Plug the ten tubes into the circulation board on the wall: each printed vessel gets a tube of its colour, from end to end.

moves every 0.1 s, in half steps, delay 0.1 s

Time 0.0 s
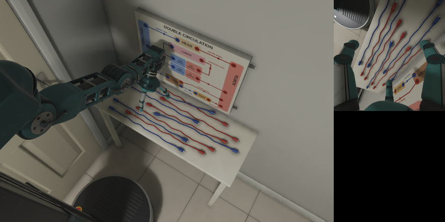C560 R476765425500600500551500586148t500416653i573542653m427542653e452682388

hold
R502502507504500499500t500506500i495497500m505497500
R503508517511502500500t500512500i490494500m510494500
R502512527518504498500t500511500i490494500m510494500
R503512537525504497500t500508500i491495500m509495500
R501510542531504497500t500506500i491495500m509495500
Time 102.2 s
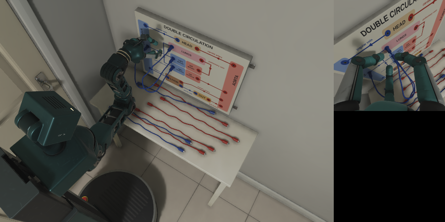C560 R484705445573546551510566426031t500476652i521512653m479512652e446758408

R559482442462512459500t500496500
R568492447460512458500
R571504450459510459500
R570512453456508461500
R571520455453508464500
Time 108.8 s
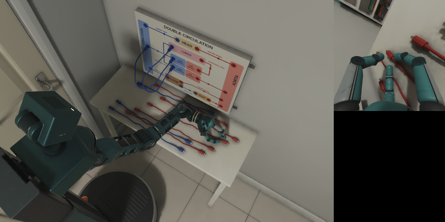C560 R564808389570557458451582529028t500477652i519511652m480511652e466784374

R509514492t500501500i498499500m501499500
R507512497t500501500i499499500m501500500
R504510499t500504499i495497499m504498499
R502510499t500504500i497498500m503498500
R502512499t500503501i497498501m502499501
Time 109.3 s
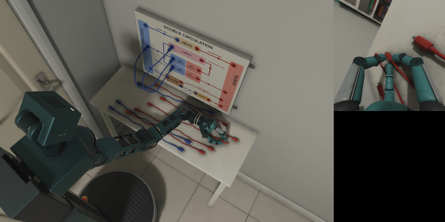C560 R567811387571557458451582529016t500483651i513508651m486508651e468782374

R502512499t500503501m501499502
Rt500501500i501501500m498501501
Rt500502498i497499498m502499499
Rt500503498i495497497m504498498
Rm504498498
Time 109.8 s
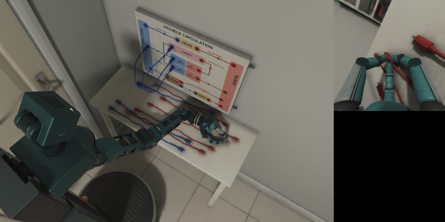C560 R567811388571557458451582529010t500486651i511506651m489507651e468782374

Rt500503499i495497498
Ri495497498m504498498
Rt500502499i494497497m505497498
hold
hold
R493492501
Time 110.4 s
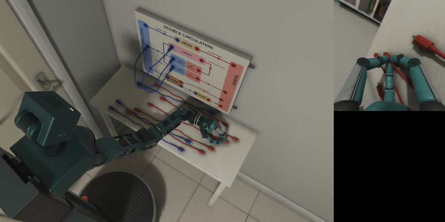C560 R567811388571557458451582530006t500489650i510506651m490506651e468782374

R484472505
R474448516503498500500
R468436521507496502500t500501500
R472438520519490505500
R478442518531482506500
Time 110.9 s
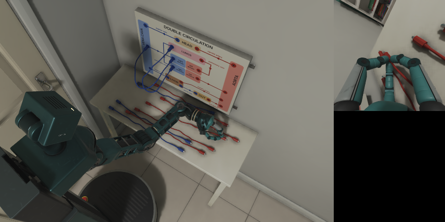C560 R562802390571559461450581531006t500490650i510506651m489506651e464786373

R481444515538476508500
R480442516539472507500
R477440519541470506500
R471440521539468504500
R465438523538464503500i495497498m504498498
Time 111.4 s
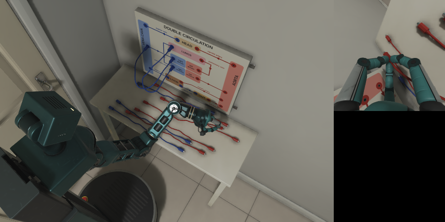C560 R556787396571570499437565542006t500490650i510506651m489506651e460791367

R462436523535464502500
R458436524535462502500
R455436527534460501500t500501500i494497497m505497498
R452434526533458499500i494496497
R452432526533458499500t500502499m506497497
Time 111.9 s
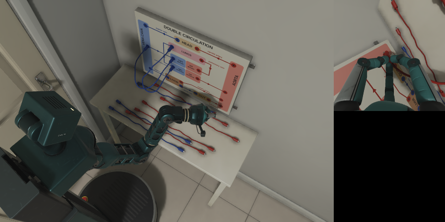C560 R544768405560563549420549535006t500490650i510506651m489506651e462793360

R449434526531458500500i493496497
R449434526530456499500
R449434526528456500500t500501500i494497497m505497498
R449434529528456500500
R451434532527454499500t500502499i493496496m506496496
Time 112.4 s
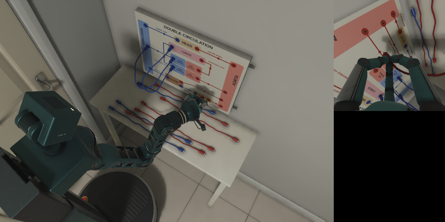C560 R529750413534544583411543514005t500490650i509505652m489506652e468791355

R459440536524456498500m507496496
R480456545518466500500
R499474552513478503500t500501500i494497497m505497498
R513492548507488502500
R519506536t500502499i493496496m507496496
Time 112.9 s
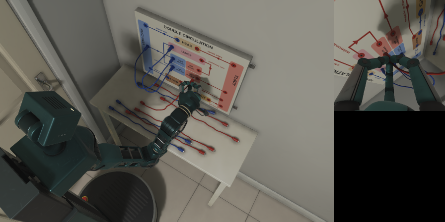C560 R522738423508529595410542495005t500491650i509505652m489506651e473787356

R512506518500502500500m507496496
hold
R500500500
hold
hold
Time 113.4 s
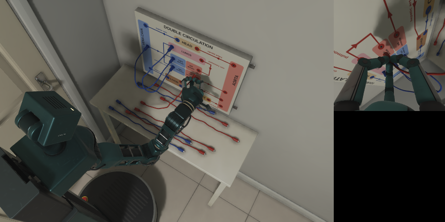C560 R525738428507528596409542494005t500491650i509505652m490506651e474786358

R508500506496500501500
R514500511494498502500
R517500515495498504500
R515502516495500504500
R509502514
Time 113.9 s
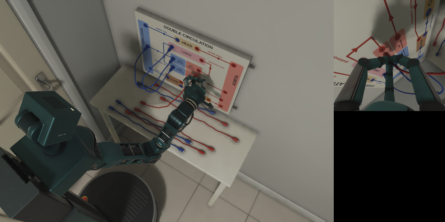C560 R527739430506531595409540492005t500491650i509505652m490506651e476784359

R503500510
R499498508
R499498508
R502500509
R505500509
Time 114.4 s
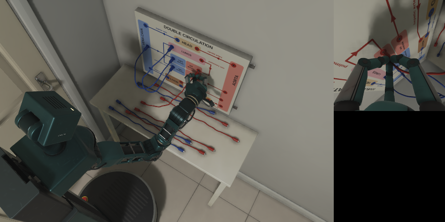C560 R528739433506533594408539492005t500491650i509505652m490506651e477782361

R505502509t500501500i494496497m506497497
R507504512
R509504514
R509504514
R511506517
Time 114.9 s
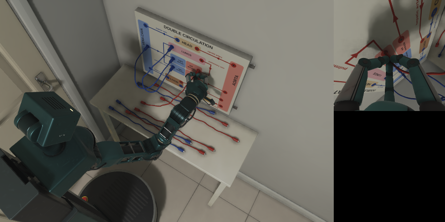C560 R529739435506533594409540492005t500491650i509505652m490506651e477782362

R511508520
R512508521
R512508521
R513510523
R514512527
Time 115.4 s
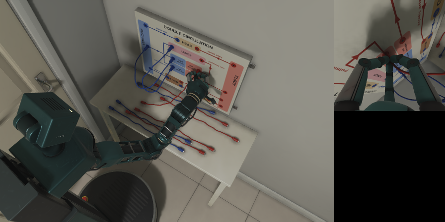C560 R530739436505532594409540492005t500491650i509505652m489506651e477781363

hold
hold
R510508518
R505506509
R500504503
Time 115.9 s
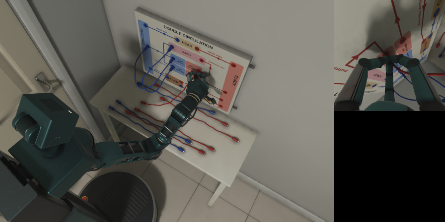C560 R530739436505533594409540492005t500491650i509505651m489506651e477781363

R496502498
R496502498
Rt500502499
Ri493496496m507496497
hold
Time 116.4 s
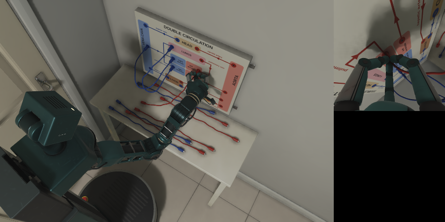C560 R530739435506533594409540492005t500491651i509505652m489506651e477781363

Rt500503499
hold
hold
R500500500t500499500i497498498m503498498
Rt500492501i504503500m496502500
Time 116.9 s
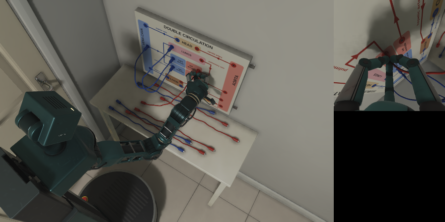C560 R530739435506533594409540492004t500491651i509505652m490506652e477781363

Rt500487502i509505501m492505501
Rt500489501i510506500m491505501
R502498499
R505496493i503502500
R509490482m499500500
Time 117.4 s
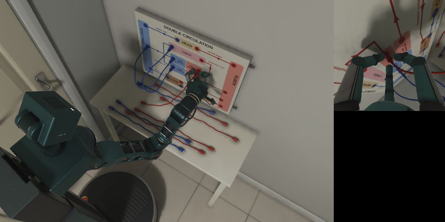C560 R530739435506533594408539492028t500478652i519511652m481511652e477781363

R512486470
R509480451
R504478432
R494482417503500507500
R487488415506500521500t500496500i503502500m497502500
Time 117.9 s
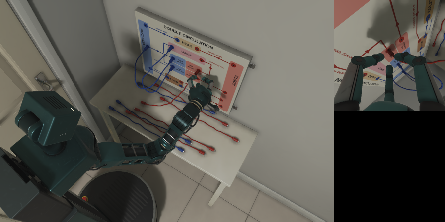C560 R532734423506533594408539492028t500478652i519511652m480511652e481780357

R482502430512500537500t500493500i506503500m494503500
R477516449518502550500
R474524465520504556500
R473526470520504556500
R470528473518504557500
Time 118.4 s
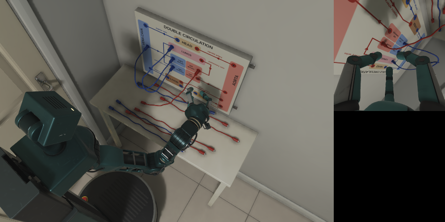C560 R526737407498519598400501498041t500471652i525514652m475515652e480784346

R470528476518504557500
R471528480518504557500
R471530483518504557500
R470532486517506559500
R467532488517506559500
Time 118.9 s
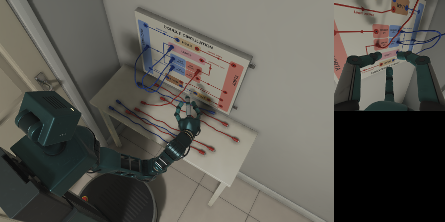C560 R517745401498498600417445498042t500471652i525515652m475515652e470793339

R466530489515506557500
R467530491515506557500
R467532494515506557500
R468532495515506557500
R466532497514506558500
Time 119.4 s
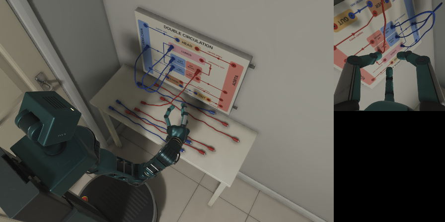C560 R508753399509485598456411491042t500471652i525515652m475515652e457800337

R465532498514506558500
R464532501514506558500
R466532502511506558500
R464532503510506559500
R465532505510506559500
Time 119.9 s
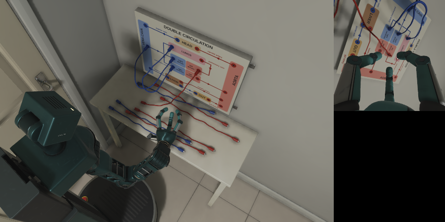C560 R499762399525483595508402481042t500471652i525515652m475515652e444805336

R465532508510506559500
R465532508510506559500
R466532509508504561500
R466530509505504560500
R468530511502504560500
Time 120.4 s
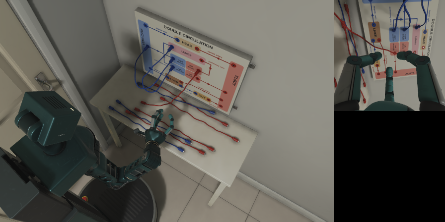C560 R491770401536492593553420473042t500471652i525515652m475515652e434807336

R469532512502504560500
R470532514500502560500
R470530514497500559500
R470530517495498561500
R473530517492498560500
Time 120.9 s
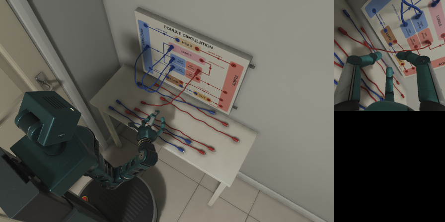C560 R483778404537514592586459471042t500471652i525515652m475515652e428807336

R474530519490496560500
R475530520488494559500
R478528523485492558500
R481528524483492558500
R482528525481490556500
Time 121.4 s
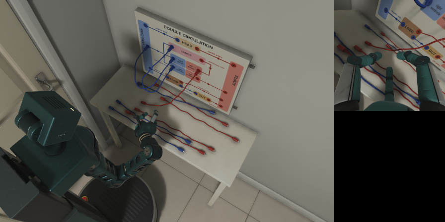C560 R475787410518540590597508477042t500471652i525515652m475515652e432807337

R482526525480490555500
R484524528479490556500
R487524529476490556500
R490522532474490554500
R489522534474490554500
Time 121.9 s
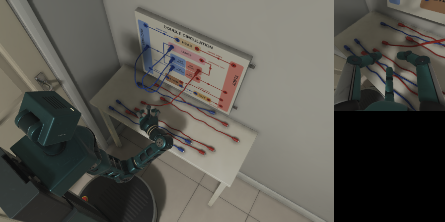C560 R470795418480559578580555479042t500471652i525515652m475515652e444804345

R492522538473492553500
R494520541472492551500
R497520547471490550500
R499520550473490546500
R506520552478492533500
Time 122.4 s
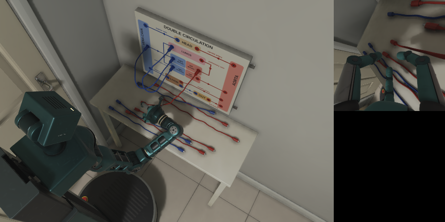C560 R467800428447560560553579468042t500471652i525515652m475515652e452800353

R513520551485496523500
R518518542
R520516530500502500500
R514510517502502496500
hold
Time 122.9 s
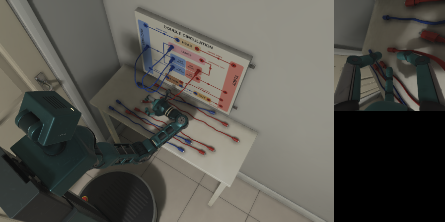C560 R471805438437557553542582462042t500471652i525515652m475515652e461793362

hold
hold
hold
R502500506499494498500
R503502513499490496500
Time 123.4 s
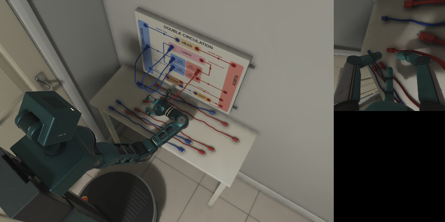C560 R471805439438558553544582463042t500471652i525515652m475515652e462792363

R502504519497486493500
R499508521495486494500t500502500i498499500m502499500
R495508525495484494500t500504500i496498500m504498500
R492510525497486493500t500504500m504498500
R492512519498490494500t500502500i497499499m503498499
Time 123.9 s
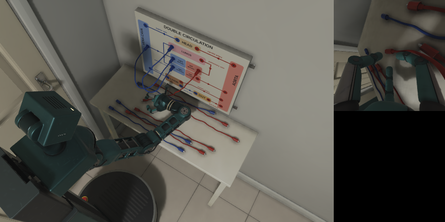C560 R470807445435563542553577466035t500474652i522513652m478513652e467785372

R492514512497494497500t500505498i493496497m507496497
R494514508t500501500i499499500m501499500
R494510505t500503499i496498499m504498499
R497506503t500499502i503501502m498501502
Rt500499501m498501501
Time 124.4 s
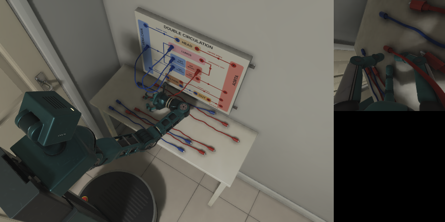C560 R469810447435564540555576467026t500478651i518510651m482510651e467783374

Rm497502502
Rm496502501
R502502496t500497500i505503501m494503501
R508500481500504500500t500494500i509505501m490506501
R513498466500508500500t500495500i509505501m490506501
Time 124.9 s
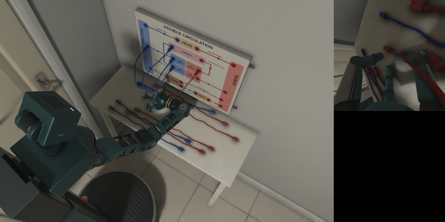C560 R469810446435565540555576467032t500474653i521512652m480512652e467783374

R516498459500510500500i508505501m491505501
R516498456498512501500m493504501
R507494455498512501500m495503501
R500490456500512500500
R496484457500512500500i499499500m500500501
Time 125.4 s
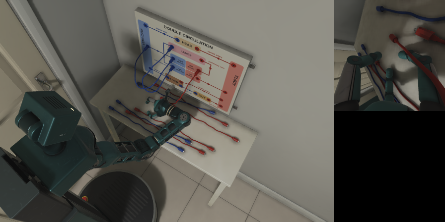C560 R472809435439565546552576461049t500471653i529517653m470517653e464790365

R493484457500512500500i497498500m504498500
R493484457500512500500i496498500
R494486461501512502500m504498499
R497492477
hold
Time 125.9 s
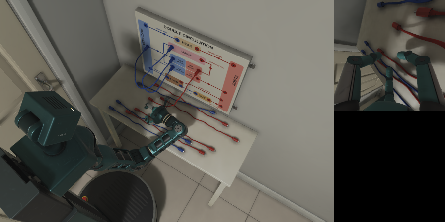C560 R471804424445564554547577456043t500471653i526515653m474515652e456798354

R500500500
hold
hold
R485488517493500495500
R471478534490500490500
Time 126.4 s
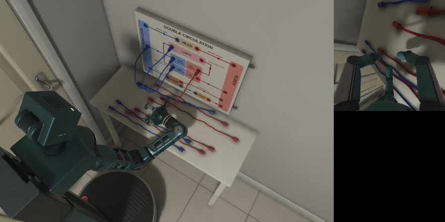C560 R471804425445565553547576456043t500471653i526515653m474515652e456798354

R468474546487502487500
R475478549486502486500
R489484550486500486500
R503492554486500486500
R520502566486500486500
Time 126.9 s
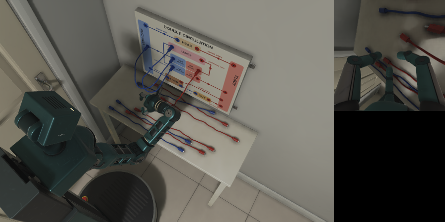C560 R465799437454577544556564447043t500470653i526515653m474515652e456795362

R531508573487500484500t500503500i497498500m502499500
R527518555491500489500t500505500i495497500m504498500
R521528532495502494500m504498500
R518542506503502500500i497498499m502499500
R516548492507500505500t500505498i493496497m506496498
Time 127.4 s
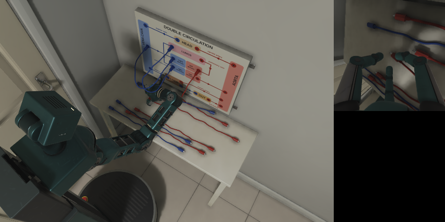C560 R472804450461585537561553441033t500475652i521512653m478513652e461787374

R514536486512500511500t500501500i500500499m501499500
R511516488514500514500i502501501
R510506490517502517500t500498501
R508504494519500520500
R506506495520500522500m499501501
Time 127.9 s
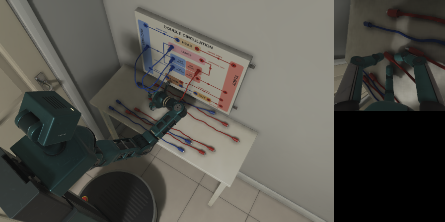C560 R474810448452574547553567449030t500476652i520511652m480511652e462789370

R505506496519500520500
R503504497513500513500i502501501
R500504500m498501501
Ri502501501
Ri503502501
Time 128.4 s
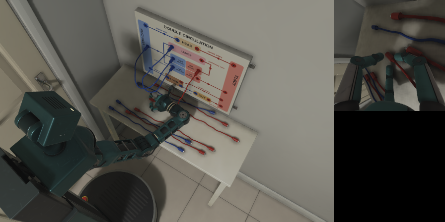C560 R475810447443561555544579458030t500476652i520511652m480511652e464789367

hold
Rt500503500i499499501m501500501
R498508501501500502500t500505500i496498500m503498500
R499512498503498503500t500505500m504498500
R499514498502498506500t500503499i496498499m503498499
R499514498502498506500t500505498i494496497m506497498
